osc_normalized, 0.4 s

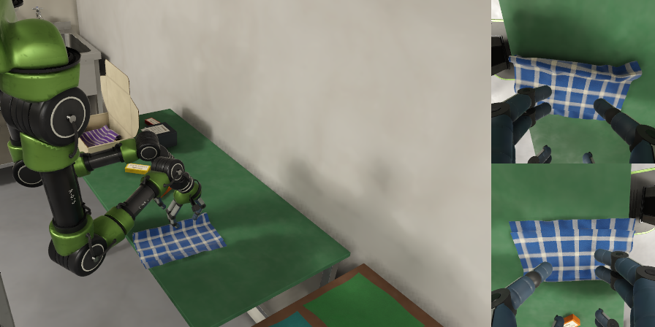R 484 -49 141, 0 10 -99, -100 6 0, 51, tips 0 -34 145, 12 34 146, -12 34 147. L 491 62 141, 0 -10 -100, 100 -6 0, 51, tips 0 34 145, 12 -34 146, -12 -34 146. Base. Camera -82 -1055 1071, 53 67 -52, 81 -57 9

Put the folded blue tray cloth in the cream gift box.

[-0.006, 0.059, -0.270, 0.021, -0.008, -0.038, 0.13, 0.000, 0.000, 0.000, 0.000, 0.000, 0.000, 0.000, 0.000, 0.000, 0.009, -0.069, -0.262, -0.025, 0.003, -0.024, 0.13, 0.000, 0.000, -0.006, 0.000, 0.000, 0.000, 0.000, -0.009, -0.001, 0.000, 0.000, 0.000]
